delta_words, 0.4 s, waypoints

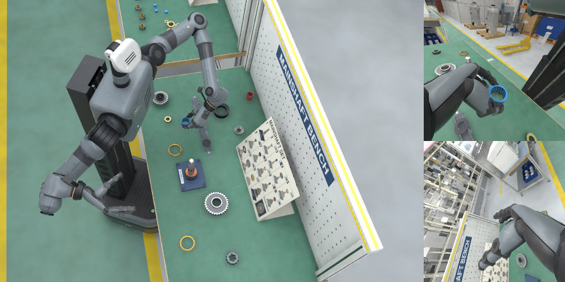R -211 1281 504, 90 4 44, 39 39 -84, 96, tips 17 -13 122, 29 106 123, 6 107 125, -18 107 121. L -21 1728 1057, -63 76 16, 15 -8 99, 24, tips 16 -18 123, 26 -71 125, 6 -45 63, -14 -43 56. Base. Camera 1922, 5 87 48, 100 -6 0

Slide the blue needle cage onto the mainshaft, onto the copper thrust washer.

R right 0t500500500 L right 74 up 27 near 96 ccw 17 close 15t504480496i499520494m500500500r500500500 B500500500
